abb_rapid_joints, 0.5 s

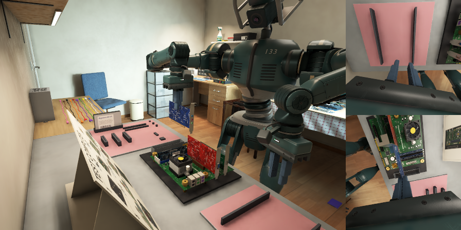R joints 87 45 -77 112 -88 101 -6, 415 -170 235, 0 0 -100, 96 -29 0, 1. L joints 106 43 -123 98 -80 68 18, 476 229 130, -1 1 -100, -52 -85 0, 24. Torso joints 420. Base. Camera 1000 319 443, -71 -63 -31, -66 75 1
T_ROB_R: MoveAbsJ [86.8,44.7,-77.1,112.2,-88.1,101.0,-5.9], vmax, fine, tool0;
T_ROB_R: g_MoveTo 0.6;
T_ROB_L: MoveAbsJ [106.3,42.6,-123.1,97.8,-80.2,67.6,18.2], vmax, fine, tool0;
T_ROB_L: g_MoveTo 23.8;
Set_torso [419.9];
Set_base [0.0,0.0,0.0];

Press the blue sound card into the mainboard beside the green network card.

T_ROB_R: MoveAbsJ [88.8,25.2,-78.6,110.0,-87.1,100.6,11.6], vmax, fine, tool0;
T_ROB_R: g_MoveTo 0.4;
T_ROB_L: MoveAbsJ [106.2,42.6,-123.1,97.8,-80.3,67.5,18.2], vmax, fine, tool0;
